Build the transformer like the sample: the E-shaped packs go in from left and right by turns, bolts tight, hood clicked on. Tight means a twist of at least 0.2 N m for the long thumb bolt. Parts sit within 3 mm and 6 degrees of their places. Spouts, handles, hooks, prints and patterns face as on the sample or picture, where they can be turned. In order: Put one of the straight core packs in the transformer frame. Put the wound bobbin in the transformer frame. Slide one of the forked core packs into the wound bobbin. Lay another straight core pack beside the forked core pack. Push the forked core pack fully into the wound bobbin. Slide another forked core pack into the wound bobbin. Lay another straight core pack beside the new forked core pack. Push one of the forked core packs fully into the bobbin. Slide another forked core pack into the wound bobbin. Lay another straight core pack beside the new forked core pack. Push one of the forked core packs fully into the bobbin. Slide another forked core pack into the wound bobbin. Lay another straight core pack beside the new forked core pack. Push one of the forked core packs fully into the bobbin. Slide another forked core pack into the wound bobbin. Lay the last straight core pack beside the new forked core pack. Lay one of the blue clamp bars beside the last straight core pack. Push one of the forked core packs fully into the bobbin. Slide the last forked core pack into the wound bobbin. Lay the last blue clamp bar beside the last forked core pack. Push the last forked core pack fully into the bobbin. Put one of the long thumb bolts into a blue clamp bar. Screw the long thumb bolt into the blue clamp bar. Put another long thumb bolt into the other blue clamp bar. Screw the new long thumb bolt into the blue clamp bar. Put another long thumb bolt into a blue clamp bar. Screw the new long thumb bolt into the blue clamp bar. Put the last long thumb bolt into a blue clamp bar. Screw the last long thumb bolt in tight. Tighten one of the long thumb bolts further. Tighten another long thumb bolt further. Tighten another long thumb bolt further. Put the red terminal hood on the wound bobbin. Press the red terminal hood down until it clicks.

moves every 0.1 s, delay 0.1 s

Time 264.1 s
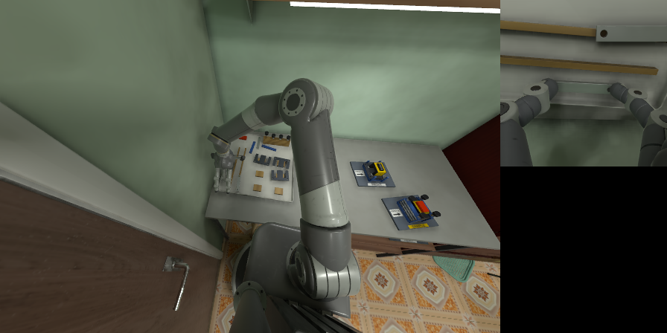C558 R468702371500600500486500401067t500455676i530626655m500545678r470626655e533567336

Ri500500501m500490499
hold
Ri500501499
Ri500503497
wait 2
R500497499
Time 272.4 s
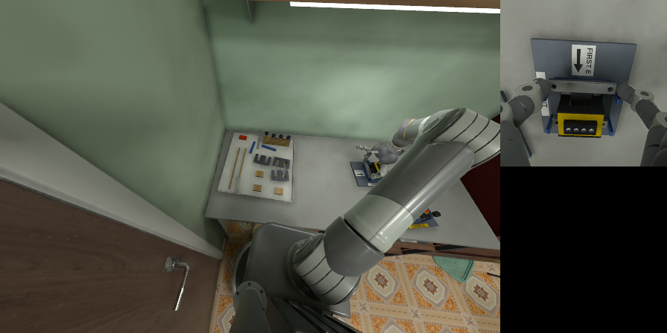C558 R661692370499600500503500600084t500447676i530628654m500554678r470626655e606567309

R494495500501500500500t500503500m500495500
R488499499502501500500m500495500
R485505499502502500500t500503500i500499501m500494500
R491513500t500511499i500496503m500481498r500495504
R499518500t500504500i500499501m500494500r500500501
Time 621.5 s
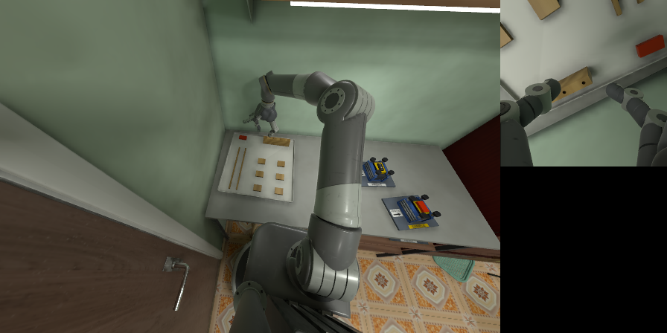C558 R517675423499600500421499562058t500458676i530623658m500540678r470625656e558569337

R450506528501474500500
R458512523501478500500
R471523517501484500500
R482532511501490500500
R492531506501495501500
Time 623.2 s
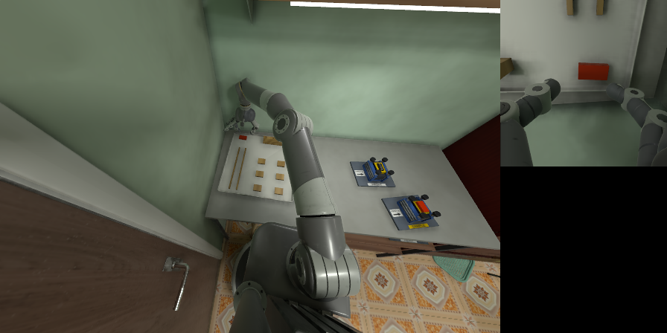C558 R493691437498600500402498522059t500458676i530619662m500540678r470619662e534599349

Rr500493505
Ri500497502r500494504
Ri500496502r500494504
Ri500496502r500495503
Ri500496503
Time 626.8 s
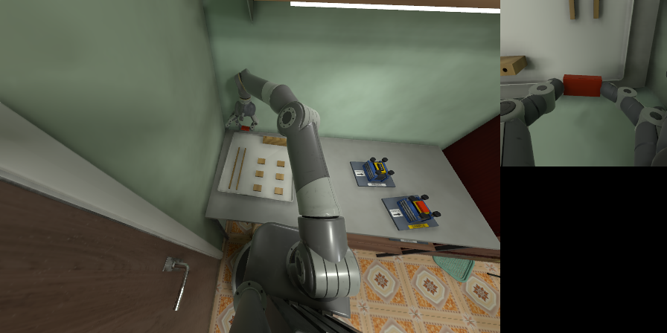C558 R495679435498600501403498526046t500462677i530606671m500532679r470606671e536591347

R558496479500512500500
R561498478499513500500
R561499477499513500500
R561500477499513500500
R562500477499513500500e538480478
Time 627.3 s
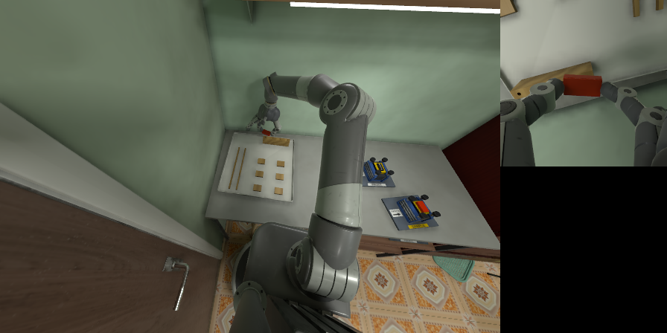C558 R527677423498600501413498549046t500463678i530606671m500532679r470606671e560572338

R562500478499513500500e536484478
R561500478499513500500
R561500478500513500500
R561500477500513500500
R562499477499513500500
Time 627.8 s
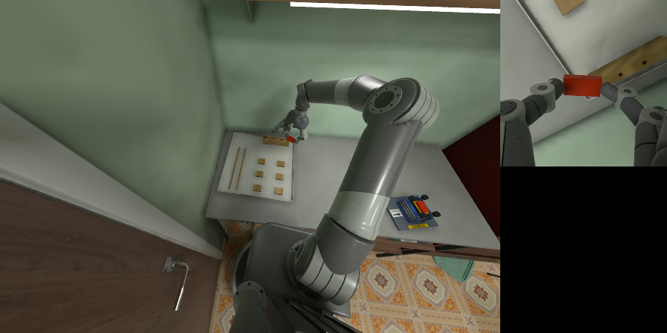C558 R562677410498600502428497569046t500463678i530606671m500532679r470606671e579561325

R562499478499513500500
R561500478499513499500e524495479
R561500478499513499500e523497479
R561500477500513500500
R561500477500513500500
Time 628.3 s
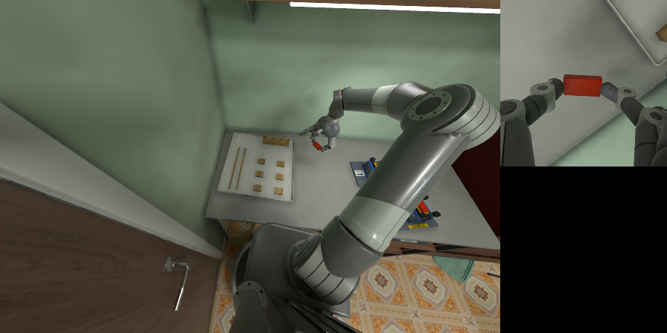C558 R596677397499600502448498585046t500463678i530606671m500532679r470606671e592557313

R562500478499514500500
R561500478500513499500
R561500478500513499500
R561499478500513500500
R562500478500513500500e522511486
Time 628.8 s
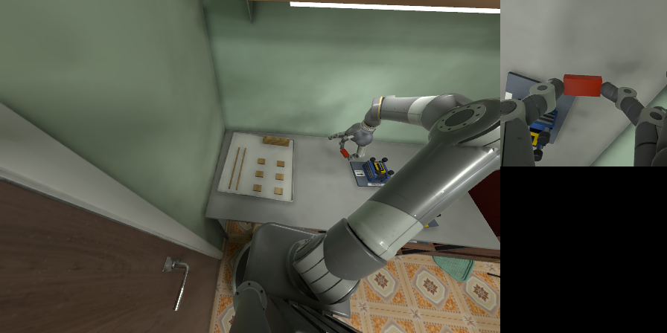C558 R631677385500600502472498596046t500463678i530606671m500532679r470606671e603558303

R562501477500513499500
R561500477500513499500
R557499479500512500500
R552500481500511500500
R538501486500509499500
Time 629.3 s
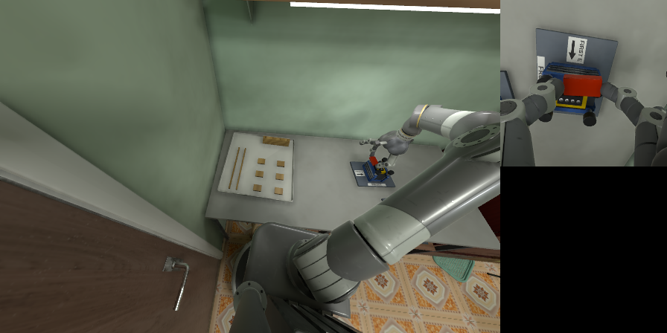C558 R664677372500600502496498600046t500463678i530606671m500532679r470606671e614565297

R523500492500505499500
R509499497500502499500
R503500499
hold
hold
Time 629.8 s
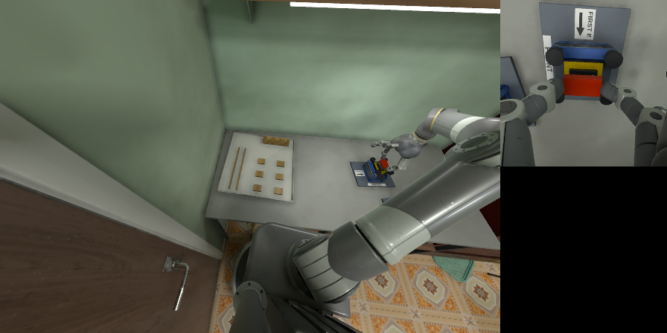C558 R673677369500600502503498600046t500463678i530606671m500532679r470606671e617569296

R499504501500500502500
R499509501500500505500
R500512501500500505500
R500511501500500503500
R498508500
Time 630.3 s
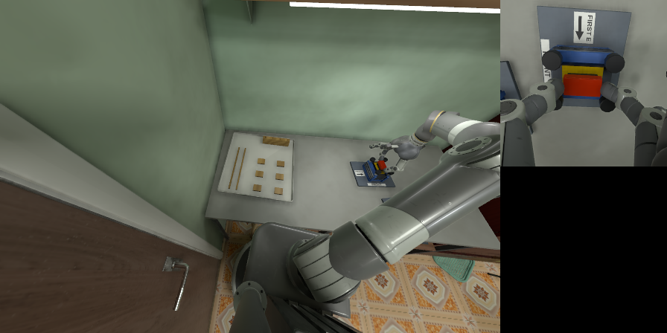C558 R673681369495600502503498600046t500463678i530606671m500532679r470606671e619573297

R499506500
R500505500
R500505500
hold
hold
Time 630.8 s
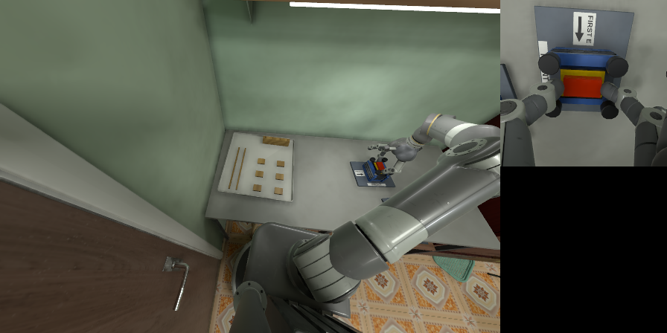C558 R673684369494600502503498600046t500463678i530606671m500532679r470606671e620575298

hold
Rt500502500m500498500
Rt500499500m500501500
Rt500498500m500502500
Rt500497500m500503500
Rt500496500m500504500
Rt500494499i500507496m500507499r500507496
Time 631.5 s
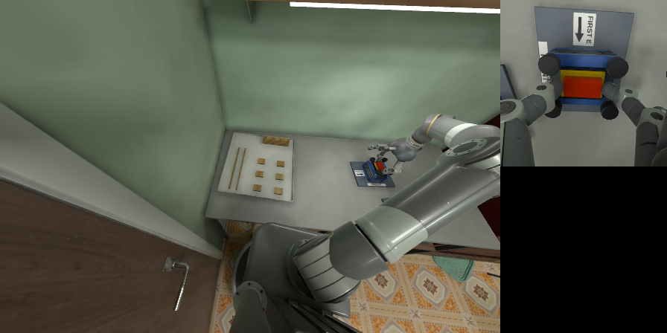C558 R673684369494600502503498600050t500461678i530606671m500534679r470606671e620575298

Rt500496499i500512491m500505499r500513491
Rt500499498i500514490r500514490
Rt500501499i500511491r500511491
Ri500507494r500507494
Ri500503497r500504496
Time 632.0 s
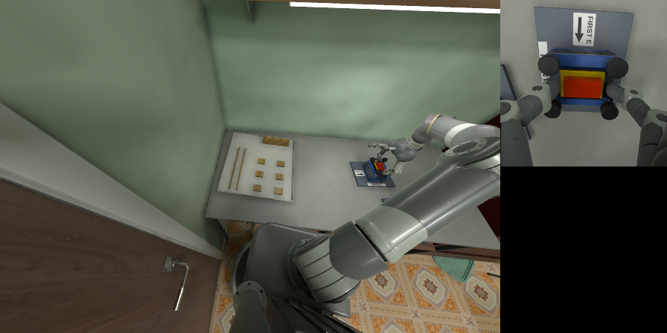C558 R673684369494600502503498600060t500457676i530621660m500540678r470620661e620575298

Ri500505496
Ri500505496
R500499500i500504496r500501499
R500495500501500499500i500501499
R499491499501500497500i500502498
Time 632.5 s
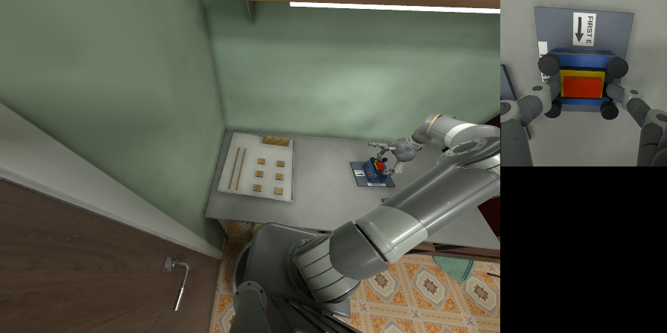C558 R673684369494600502503498600059t500457676i530624658m500540678r470624657e620575298

R499489498501500496500
R499490499501500496500i500503497
hold
R500499500
Ri500503497
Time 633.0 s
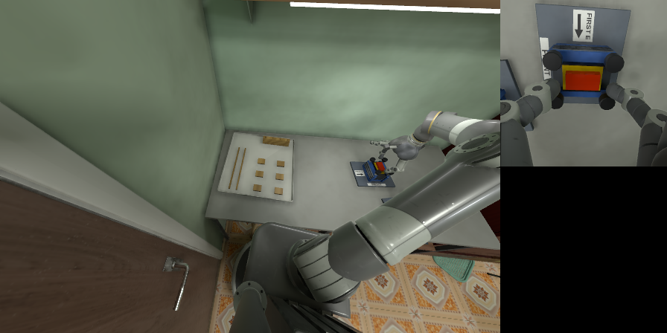C558 R673680369500600504503496600059t500457676i530623659m500540678r470624657e618569296

hold
Rt500505500i500502498m500496500
Rm500495500
Rt500505500m500495500
Rt500506500i500503497m500495500
Rt500506500m500495500
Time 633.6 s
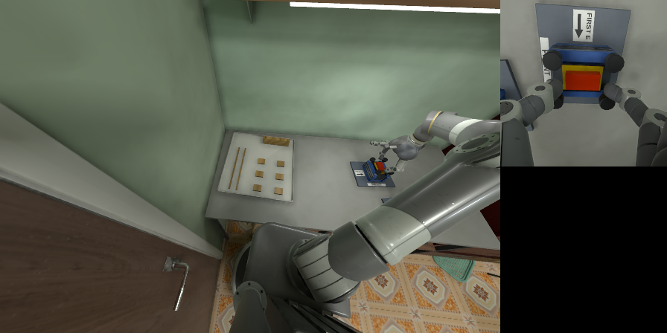C558 R673680369500600504503496600052t500461676i530621660m500536678r470624657e618569296

Rt500506500m500495500
Rt500506500m500495500
Rt500506500m500495500
Rt500506500m500495500
Rt500506500m500495500
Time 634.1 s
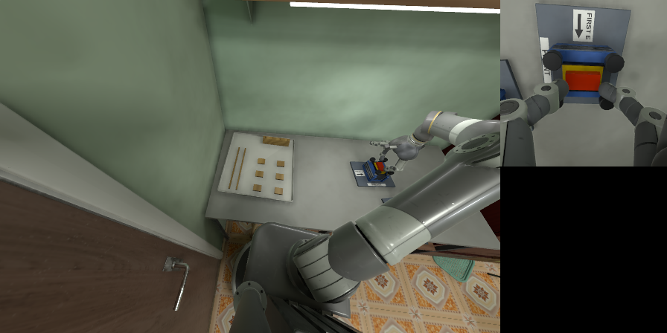C558 R673680369500600504503496600036t500469676i530621661m500529678r470624657e618569296

Rt500506500m500495500
Rt500506500m500495500
Rt500506500m500495500
Rt500506500m500495500
Rt500506500m500495500
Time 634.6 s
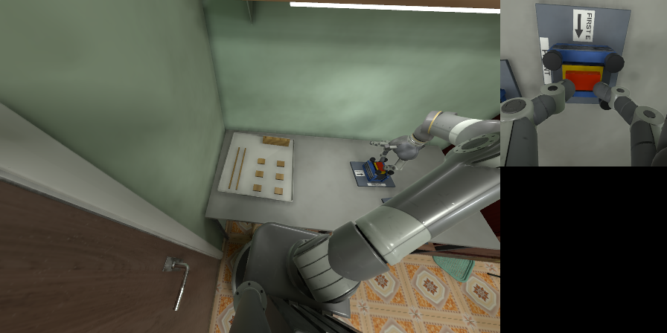C558 R673680369500600504503496600021t500478676i530621661m500522678r470624657e618569296

Rt500506500m500495500
Rt500506500m500495500
Rt500506500m500495500
Rt500506500m500495500
Rt500505500m500495500
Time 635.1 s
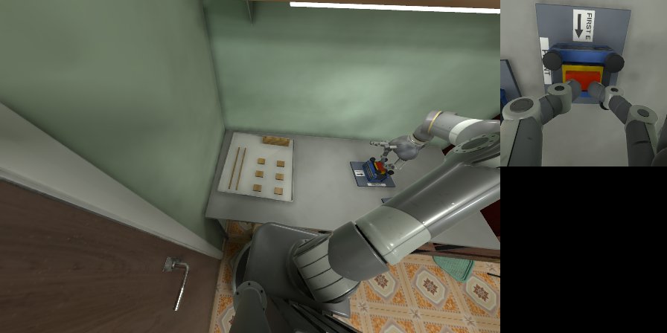C558 R673680369500600504503496600006t500486676i530621661m500515678r470624657e618569296

Rm500495500
Rm500495500
Rt500509496i500503498m500487494r500498502
Rt500514493i500497503m500479490r500493506
R500501500t500508496i500489508m500489495r500493506
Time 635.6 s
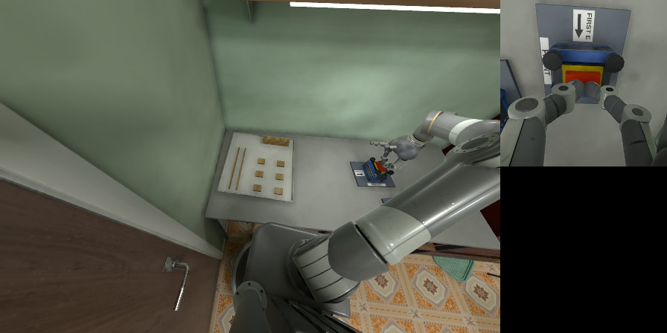C558 R673680369500600504503496600000t500490676i530621660m500509679r470624657e618569296

Rt500503499i500492506m500496499r500492506
Rt500502499i500492506m500497499r500492506
Ri500495503m500497498r500492506
Ri500497502r500493505
R500501500i500500499r500496503
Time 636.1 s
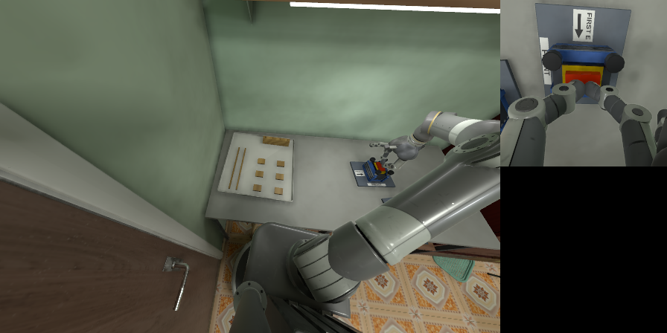C558 R673680369500600504503496600000t500490676i530611668m500510678r470613666e618569296

Ri500500499r500499501
Rt500502499r500501499
Ri500501500
R500501500i500501500e502501496
hold
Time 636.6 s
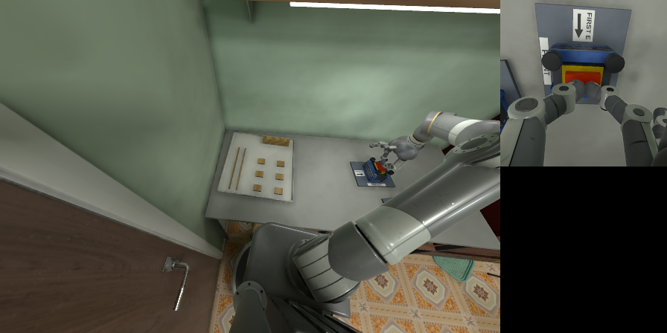C558 R673680369500600504503496600000t500490676i530610668m500510678r470610668e618570296

R500501499m500497499
R499502500
R499505500
R500507500
R500509500t500507496i500501499m500488494r500501499
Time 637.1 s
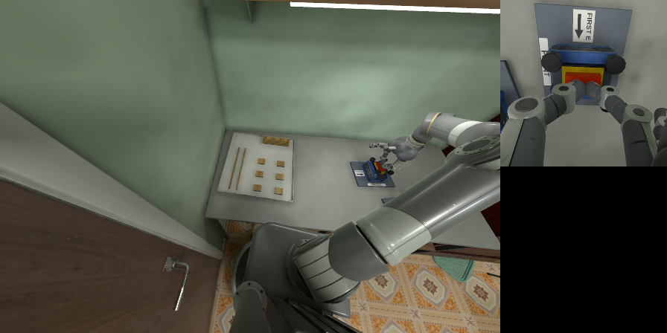C558 R673681369500600504503496600000t500491676i530610668m500510678r470610668e619570295

R500512501t500519489i500500499m500470482r500501500
R500515501t500530481i500496502m500454467r500496503
R500516501t500531480i500492505m500453465r500492505
R500516502i500494504
Ri500493504m500453466r500493504
